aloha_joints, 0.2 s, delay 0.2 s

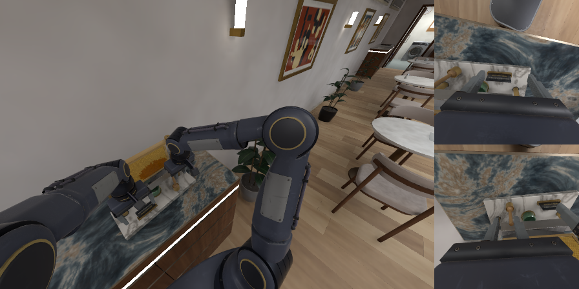R joints -8 19 15 104 -31 53 20, 469 -118 184, 25 8 -96, -29 96 0, 32. L joints -62 37 -50 102 10 58 29, 419 69 141, 0 0 -100, -29 96 0, 95. Torso joints 584. Base. Camera 46 -45 687, 65 -40 -65, -53 -85 0
[-1.086, 0.651, -0.868, 1.788, 0.174, 1.009, 0.503, 0.86, -0.138, 0.338, 0.258, 1.812, -0.542, 0.924, 0.347, 0.29, 0.584, 0.000, 0.000, 0.000]

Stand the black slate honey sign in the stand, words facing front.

[-1.213, 0.535, -0.926, 1.911, 0.104, 1.013, 0.573, 0.86, -0.096, 0.189, 0.266, 1.912, -0.481, 0.950, 0.275, 0.29, 0.584, 0.000, 0.000, 0.000]
